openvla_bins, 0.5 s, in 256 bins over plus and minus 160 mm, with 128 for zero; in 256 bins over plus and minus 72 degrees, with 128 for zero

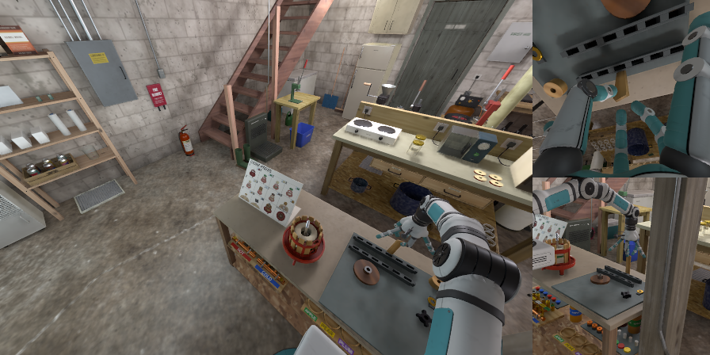R 658 299 859, 0 75 66, 36 -61 70, 33, tips 0 -24 146, 113 -36 130, 14 20 146, -15 20 146, -111 -36 131. Base. Camera 954, 0 -75 -66

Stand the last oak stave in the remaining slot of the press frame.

128 140 139 128 125 126 28 128 133 128 128 128 128 125 124 128 131 124 128 128 128 128 128 128 128
